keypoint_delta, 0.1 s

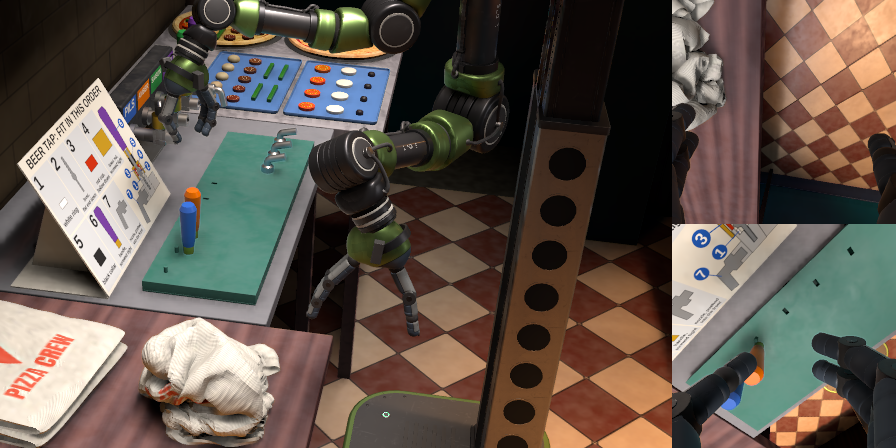R -236 806 1741, 4 100 3, 71 -4 70, 42, tips 0 -30 146, 12 29 147, -12 29 147. L 89 827 1179, -12 98 -15, 99 10 -13, 126, tips 0 75 145, 12 -74 147, -12 -74 147. Base. Camera 994, 3 50 87, 100 -6 0

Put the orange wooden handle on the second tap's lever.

R512529445496499489494502503t500500500i500500500m500500500 L500500500500500500500500501 B500500500
